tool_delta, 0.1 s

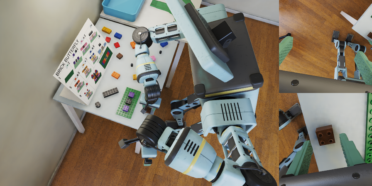R 119 1236 522, 1 100 1, -96 0 27, 49. L 68 847 199, 0 100 0, -3 0 100, 110. Base. Camera 2023, 5 89 45, 100 -5 0

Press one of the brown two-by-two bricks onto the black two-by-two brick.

R499500515 L500500500
